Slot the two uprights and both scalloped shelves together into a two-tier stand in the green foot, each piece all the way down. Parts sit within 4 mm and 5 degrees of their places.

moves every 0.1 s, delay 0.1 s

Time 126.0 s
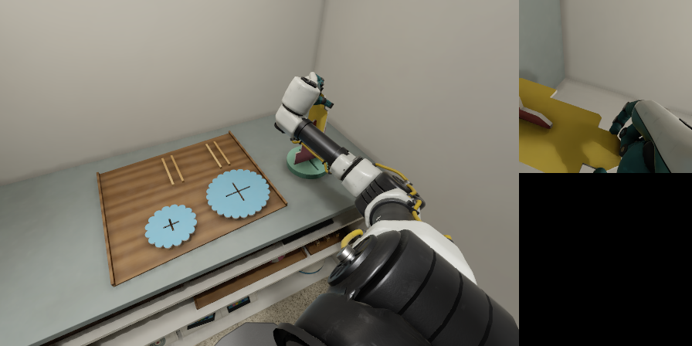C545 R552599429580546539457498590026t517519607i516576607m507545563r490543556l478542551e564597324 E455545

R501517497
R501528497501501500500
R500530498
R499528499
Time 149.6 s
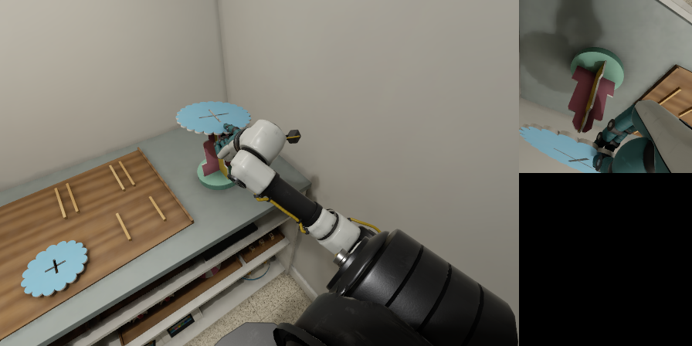C545 R478601390453495588479598495000t515539624i524553626m507555625r490543556l478541551e555619307 E455545

hold
hold
hold
Rt504518493m499493496
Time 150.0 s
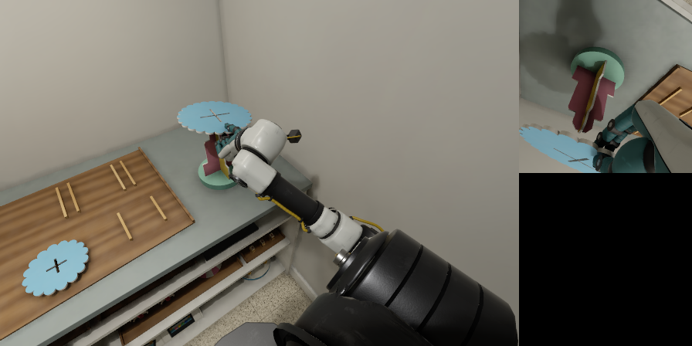C545 R479601390453495588479598495000t515539624i524553626m507555625r490543556l478541551e556618307 E455545

hold
hold
R502493506502500497500
R504488513504499495500
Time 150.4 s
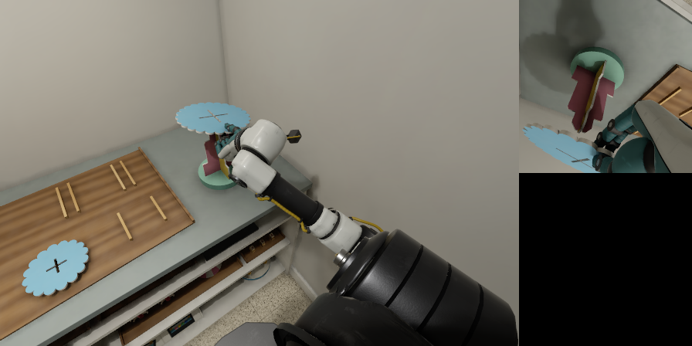C545 R479601390453495588479598495000t516539624i524553626m506554625r490543556l478541551e556618307 E455545

R502484518502497495500
R500485519498496497500
R496492514491497500500
R494500508485498502500
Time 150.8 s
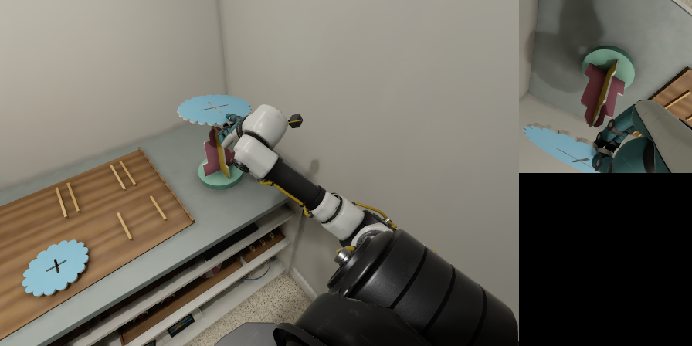C545 R480596397450496586485599496000t516539624i524553626m506554625r490543556l478541551e558612314 E455545

R493507502485499503500
R495509499489499503500t503518493m500494498
R497507498494500502500
hold
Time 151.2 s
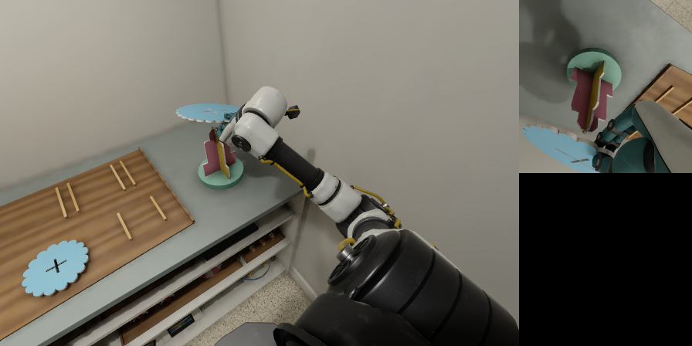C545 R478599399448511585482596477000t516539624i524553626m506554625r490543556l478541551e556608319 E455545

hold
hold
hold
R500508501495497501500
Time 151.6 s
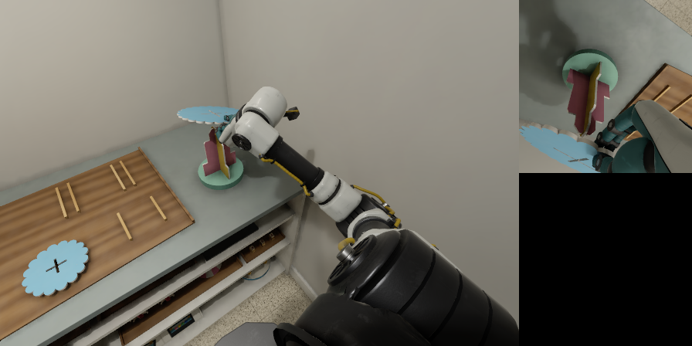C545 R478600399448512585481595475000t516539624i524553626m507555625r490543556l478541551e556608319 E455545

R501517502490494502500
R501517502
R500511500497498501500
hold
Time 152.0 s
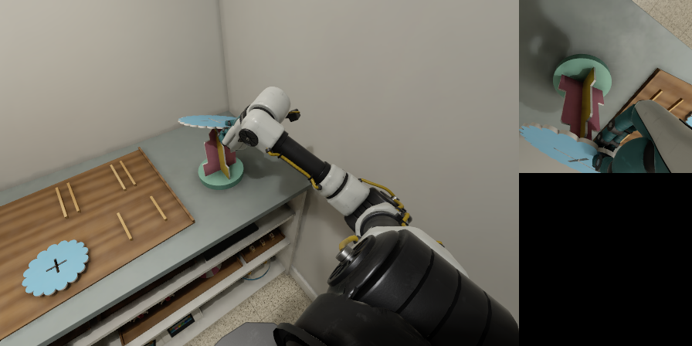C545 R478606400444519581481592466000t516539624i524553626m507555625r490543556l478541551e560605320 E455545

R499500498
hold
hold
R500500499
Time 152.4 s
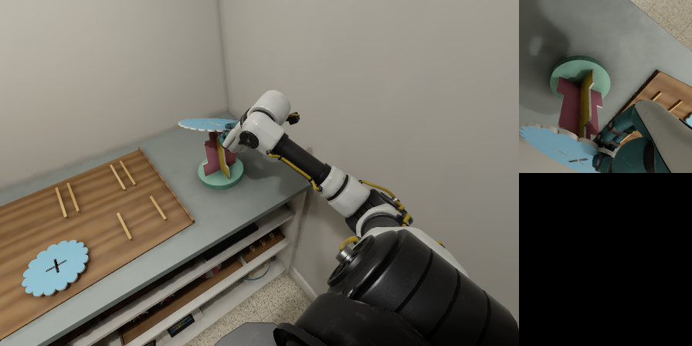C545 R478607400443519580481592465000t516539624i524553626m507555625r490543556l478541551e560605320 E455545

R501501499
R501502499
R500502499
R499501498
